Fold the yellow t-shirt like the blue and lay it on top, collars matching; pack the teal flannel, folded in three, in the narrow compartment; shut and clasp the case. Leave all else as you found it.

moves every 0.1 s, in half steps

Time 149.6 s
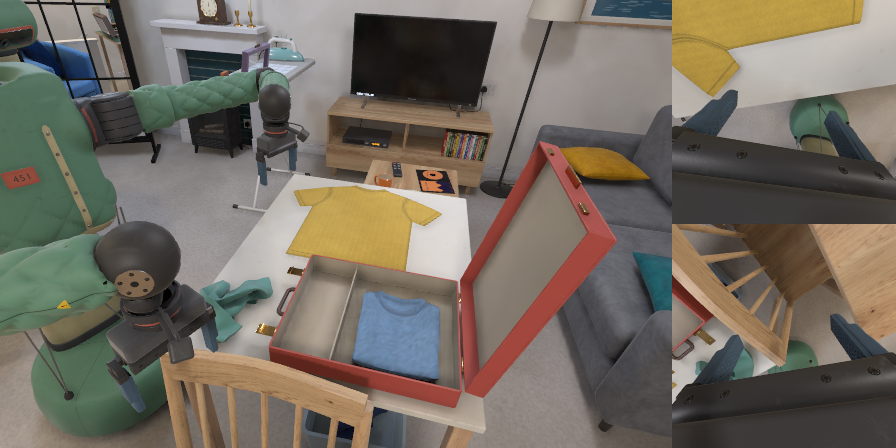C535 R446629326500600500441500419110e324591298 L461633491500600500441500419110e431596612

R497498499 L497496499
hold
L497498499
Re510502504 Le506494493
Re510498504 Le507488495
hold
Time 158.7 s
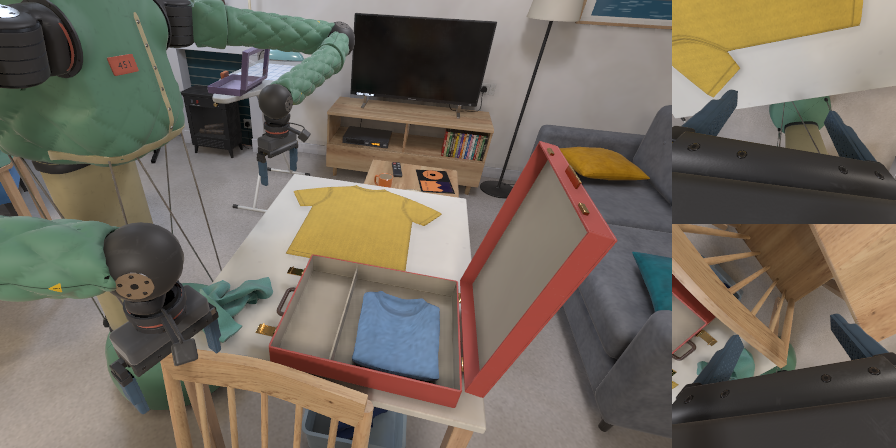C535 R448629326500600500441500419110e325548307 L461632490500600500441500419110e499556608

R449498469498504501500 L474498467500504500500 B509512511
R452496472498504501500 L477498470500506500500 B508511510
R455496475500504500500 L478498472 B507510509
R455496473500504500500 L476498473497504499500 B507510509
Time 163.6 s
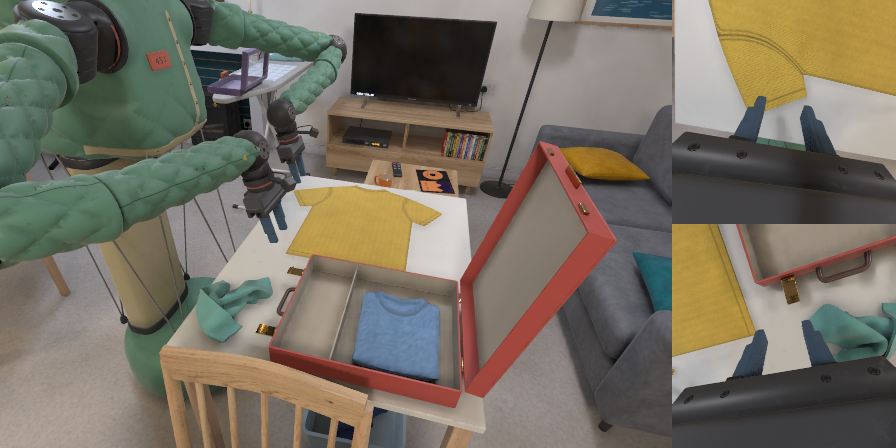C535 R469641431526596494472501404045e395568326 L474651523526596493477500403044e493572645

R512532573495492493500 L500522517500500494500e492504512
R512534568498492494500 L502524514
R512536558500496494500 L502524514499500496500
R510540552 L501524513498500494500
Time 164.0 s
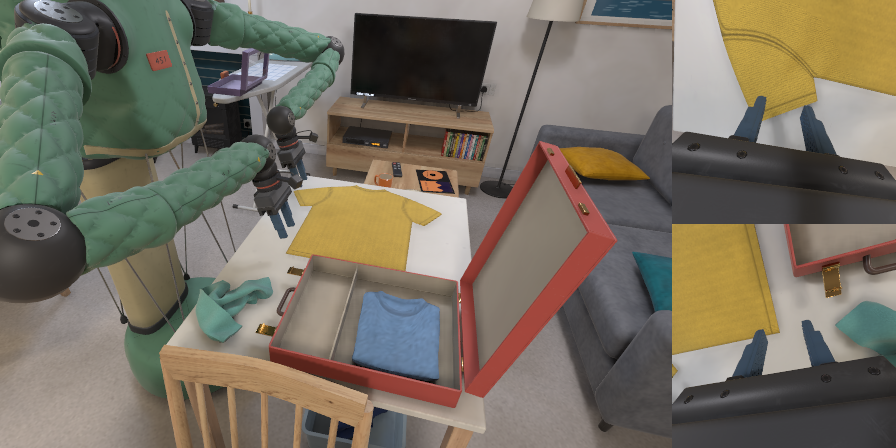C535 R473649445530595493477500403045e409579334 L475657526530595493477500403044e491573647

R508544546499500496500e546540535 L498522512
R506546541e539538534 L499520509499500496500
R506546536499500496500e532538532 L501520508
R506542530e524534527 L499518507501500497500
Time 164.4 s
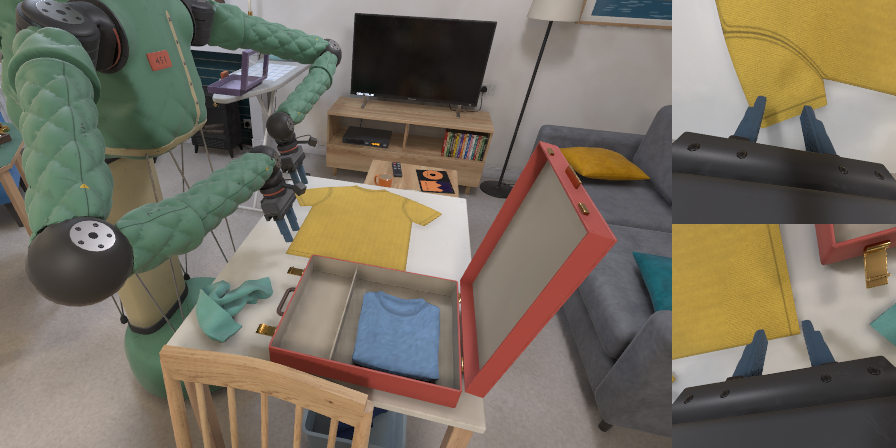C535 R475659454532594492477500403045e417587341 L475662528532594492477500403044e488576649

R503536525e520528522 L500514504501500497500
R500522515 L499508503499500498500
hold
R498498501
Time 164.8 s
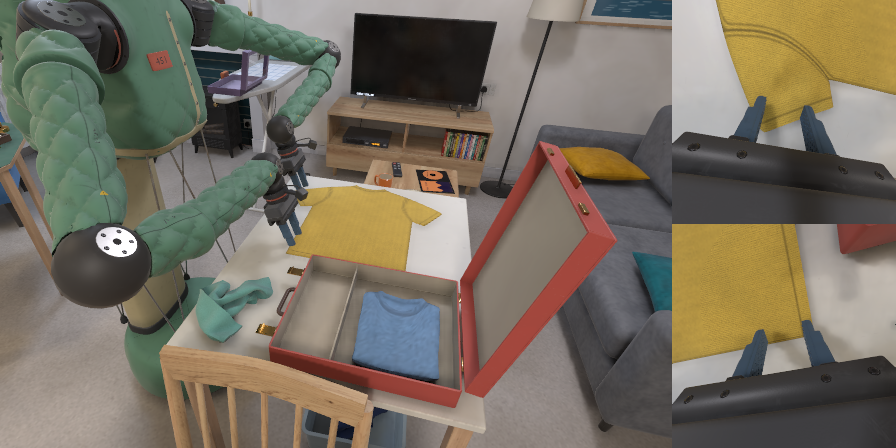C535 R476664457533594492477499403045e420591344 L475664529533594492477500403044e488577650

hold
hold
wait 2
R497496499 L497496499
hold
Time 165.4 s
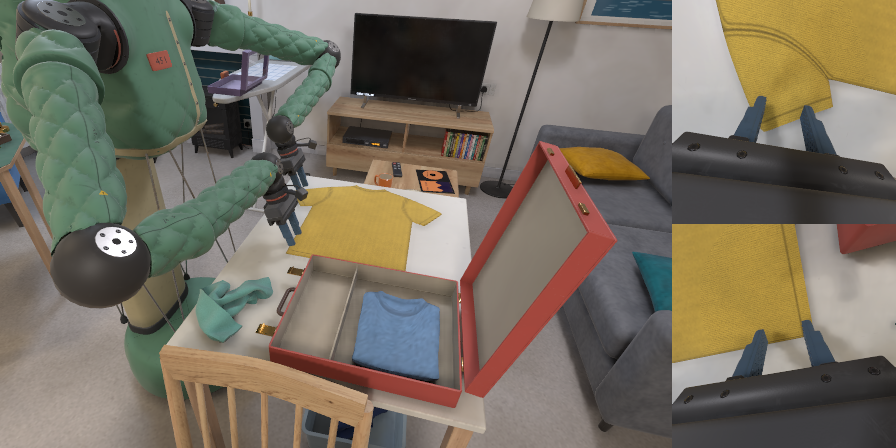C535 R475664457533594492477500403045e420591344 L475664529533594492477500403044e488577650

hold
hold
R498506501 L498506501
R498516501 L501516502
R498518501 L501518504
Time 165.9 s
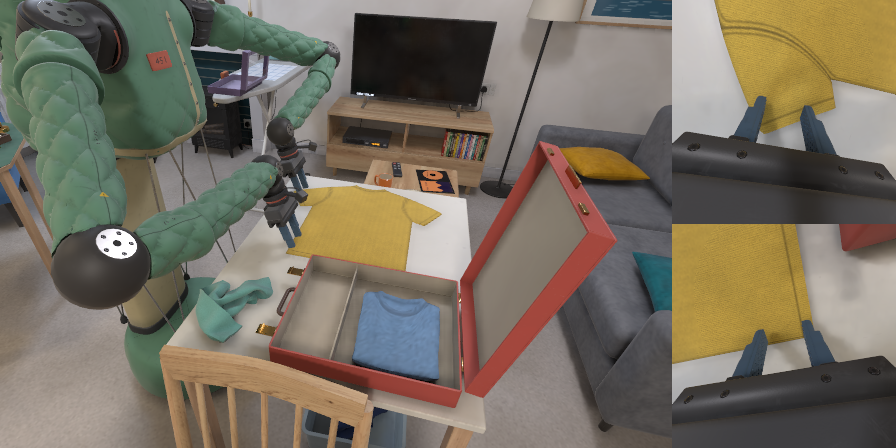C535 R475666457533594492477499403045e420592344 L476667529533594492477500403044e487578650

R500514500 L501514502e503500497
R500512500 L501512502
R497510499 L503510501
R497508499 L501508502
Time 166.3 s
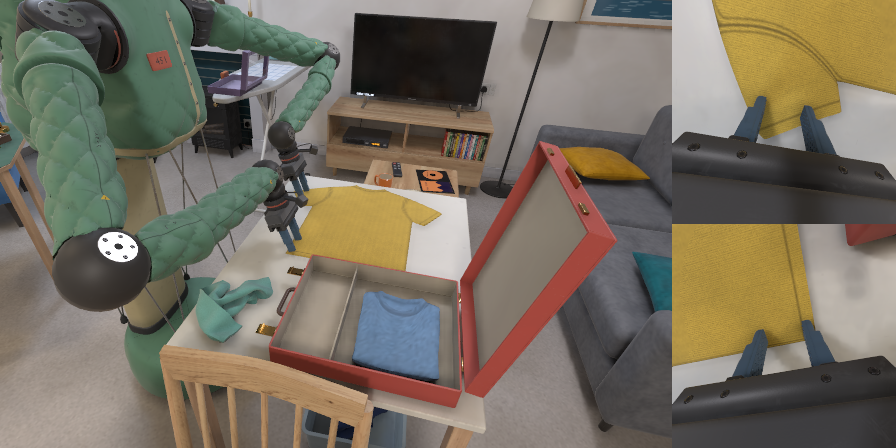C535 R476669457533594492477500403045e419593344 L476669530533594492477500403044e487579650

R500506500 L500506500
hold
R499504498 L498506501
hold
hold
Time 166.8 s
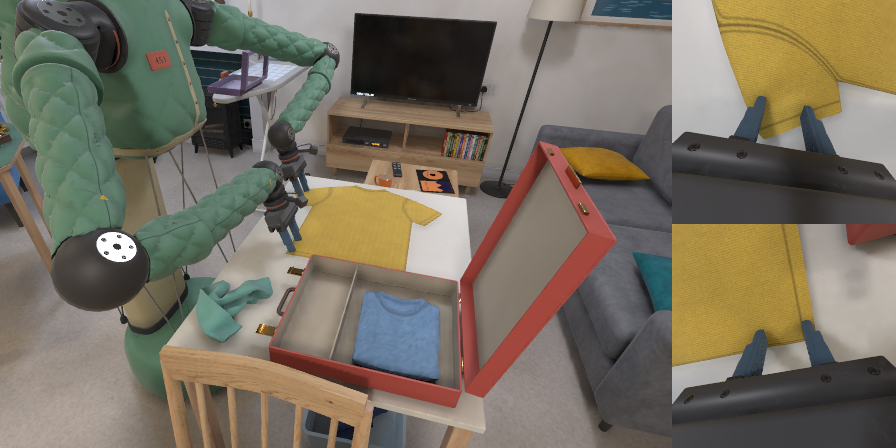C535 R476670457533594492477500403045e419594345 L476670530533594492477500403044e487579650

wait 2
R500502500500500500497 L498504501500500500497
hold
L498502501
R497502499500500500497 L498502501500500500497
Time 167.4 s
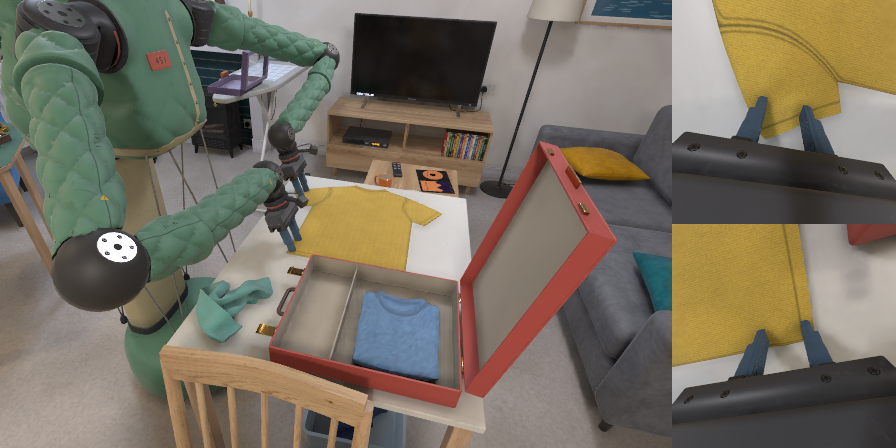C535 R476670457533594492477500403039e419594345 L476669530533594492477500403039e487579650

hold
R497502499500500500497 L498502501500500500497
hold
R497502499500500500497 L498502501500500500497
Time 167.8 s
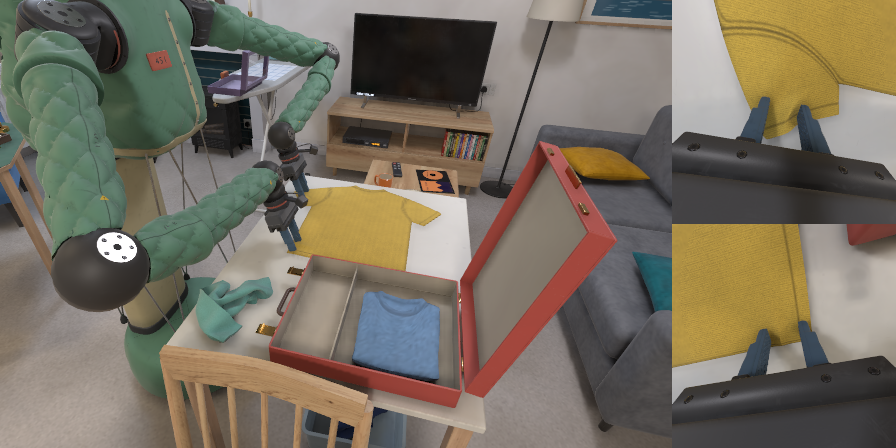C535 R476670457533594492477500403034e419594344 L476669530534594492477500403033e487579650

hold
R497502499500500500497 L498502501500500500497
hold
R497502499500500500497 L497502499500500500497
